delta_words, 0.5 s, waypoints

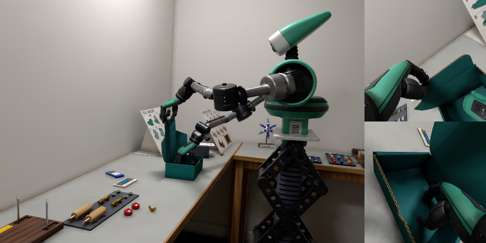R 40 472 1698, 8 99 6, -95 10 -31, 42, tips 15 18 124, 24 75 125, 7 75 125, -10 40 66, -21 39 60. L -58 237 1660, -4 100 -1, 96 4 -28, 0, tips 16 -41 124, 23 -54 125, 9 -53 125, -10 -40 59, -21 -40 54. Base. Camera 1292, 1 14 99, 100 -5 0

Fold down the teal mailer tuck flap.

R right 4 down 20 away 2 tipaway 2 tipright 2 open 11t500500500i504523500l500500500 L right 6 down 14 near 2 tipaway 6 tipleft 20t502476489i498510496m496512493r500499497l500499497 B500500500
